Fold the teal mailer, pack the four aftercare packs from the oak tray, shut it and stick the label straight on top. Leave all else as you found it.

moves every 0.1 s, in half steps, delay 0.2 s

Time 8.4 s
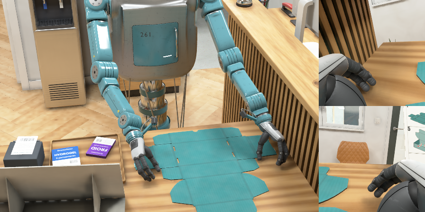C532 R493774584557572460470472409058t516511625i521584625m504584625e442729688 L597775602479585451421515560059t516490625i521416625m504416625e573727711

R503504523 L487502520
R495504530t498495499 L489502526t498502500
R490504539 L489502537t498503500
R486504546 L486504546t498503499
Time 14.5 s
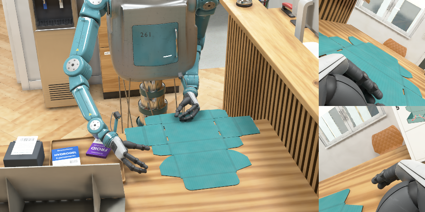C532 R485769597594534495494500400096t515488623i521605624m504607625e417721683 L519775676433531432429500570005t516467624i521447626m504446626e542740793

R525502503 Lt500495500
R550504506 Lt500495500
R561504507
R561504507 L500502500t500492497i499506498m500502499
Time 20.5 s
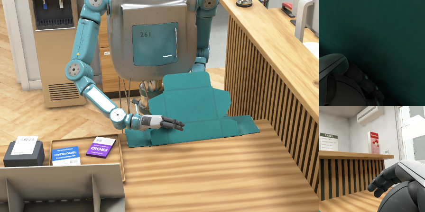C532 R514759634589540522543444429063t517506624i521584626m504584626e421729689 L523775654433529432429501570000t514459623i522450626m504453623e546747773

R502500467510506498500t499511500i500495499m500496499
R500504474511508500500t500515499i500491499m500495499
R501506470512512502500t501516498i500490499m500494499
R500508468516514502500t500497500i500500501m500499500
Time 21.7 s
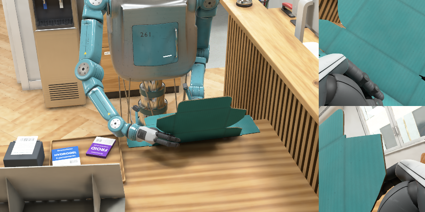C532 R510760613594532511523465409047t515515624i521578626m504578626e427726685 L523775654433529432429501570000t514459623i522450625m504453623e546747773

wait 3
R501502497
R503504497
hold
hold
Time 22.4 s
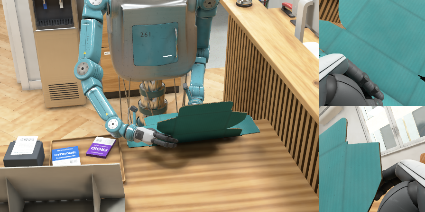C532 R509760613594533511523465409047t515516624i521578626m504578626e427726684 L523775654433529432429501570000t514459623i522450625m504453623e546747773

R499500498
R492500497t500503500i500496500m500497500 L499520507
R457498489504502500500t500505500i500493500m500494500 L500504506
R415494483507502497500t500505500 L500488504507500497500m500498501
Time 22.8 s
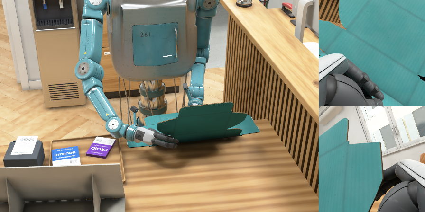C532 R509760613594533511523465409046t515516624i521577626m504577626e427725684 L523775654433529432429501570000t514459623i522450625m504453623e546747773

R394492485509502496500t500504500i500493500m500494500 L507480501514498492500
R396492495509502496500t500504500i500493500m500494500 L514476498523494488500
R412496527509502496500t500504500i500493500m500494500 L518480497529494486500m500501500e493500492
R430500561509500494500t500504500i500493500m500494500 L520482496528494484500e506504483
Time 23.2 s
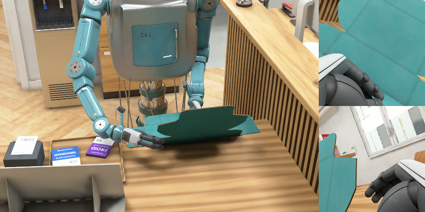C532 R492759610595531511521470407033t515521624i521569626m504570626e413723685 L524772654435537434428498569000t514459623i522450625m504450624e545747774

R447504586510500494500t500505500i500493500m500494500 L520482496528494484500e517506474
R457506597509502496500t500505500i500493500m500494500 L520484496531494485500e520506464
R463506601509502496500t500505500i500493500m500494500 L519484494531494485500e524506453
R463506601509500494500t500505500i500492500m500494500 L515486494528496484500e531506449
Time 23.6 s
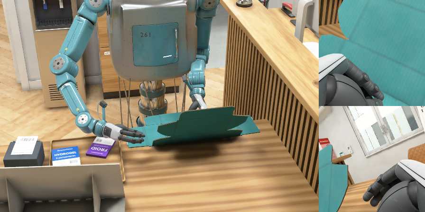C532 R478759624596527512519476405020t515526625i521560626m504563626e393725699 L529769654443557441424491565000t514459623i522450625m504451625e547748769

R468512602509500494500t500505500i500493499m500494499 L508492493524508484500e549502446
R476518600509500494500t500505500m500494500 L498500490518520486500e568496444
R492532596509502494500t500505500m500494500 L493504488517528489500e572492443
R505548593509502494500t500506500m500496500 L490506487517530489500e555490445
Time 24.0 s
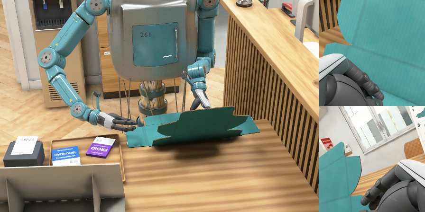C532 R470760646596523512517482403006t516532625i521551626m504555625e381725716 L531767653450573454424488564000t514459623i522450625m504451625e558748758

R513556592510500494500t500506500 L490504487514530488500
R517556590511500495500t500507500 L490504487514530488500
R518558592509502496500t500505499 L490506487514528488500
R520558591509502496500t500506498i500501500m500499499 L490508487514528488500
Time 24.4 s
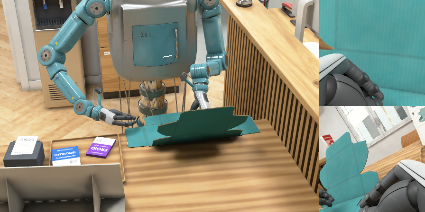C532 R471770665597519512515488402000t515536625i521547625m504551626e382729730 L529769651449582474438487578000t514459623i522450625m504451625e567746747

R526558586509500496500t500504498 L495512487515528490500
R538554577509500496500t500505499 L497518488513526490500
R563546554509502496500t501506499i500499500m500499500 L498524494509516494500
R586538532509502496500t501506498 L499528498
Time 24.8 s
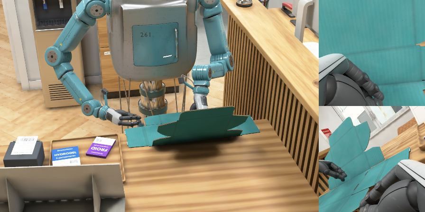C532 R477782684598515512513494401000t515538625i521548625m504550625e388735742 L528771649453588494454482587000t514459623i522450625m504451625e570743737

R600532518509502496500t501505498i500501500e581542508 L500530500
R595528511507502497500e580536504 L500530500
R561518506t501504499i500498499e550522501 L500528504502500499500m500498502
R522506500503500501500e517508500
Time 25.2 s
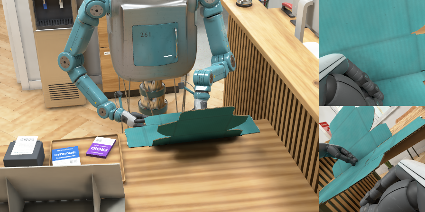C532 R495790691599511511511500401000t515540624i521550626m504549625e404743744 L528776648455589497458481589000t515460623i522450625m504454622e570743737

Lt500498499
Lm499494504
hold
Lt500498499
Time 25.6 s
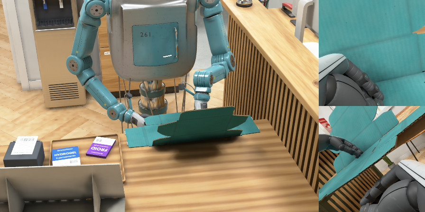C532 R500791691599511511511502401000t515540624i521551625m504549625e407744744 L528776647455589497458482589000t515461623i522450625m505456621e570743736

L497522510
R497498499
hold
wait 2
R519498499 L497526510i499502499
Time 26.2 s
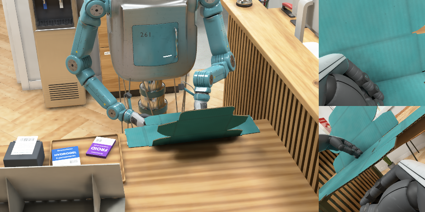C532 R500791691599511511511502401000t515540624i521551625m504549625e406744744 L528776647455589497458482589000t515461623i522450625m505456621e570743736

R537494496 L497528510
R543490495
R543490495
R543492495 Lt502486495i499508497m499496503
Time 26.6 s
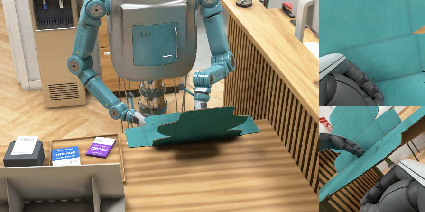C532 R505790691599511511511502401000t515540624i521551625m504549625e410745744 L528776647455589497458482589000t515461623i521451625m505457620e569743736

R543492493 Lt503475489i498516492m500500501
R541490494 Lt504470485i498519490m500502500
R540488497 Lt504471486
R529476503498498505500
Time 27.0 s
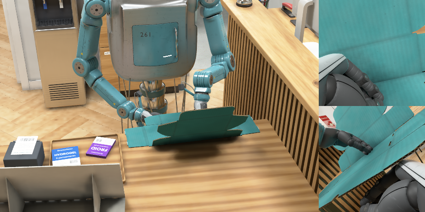C532 R514788690599511511511502401000t515540624i521551625m504549625e416747743 L528776647455589497458482589000t515458622i521452625m505457620e569743736

R516462507497496510500
R508452503496496512500
R509448494493498516500
R507448486492498518500 Lt504472487
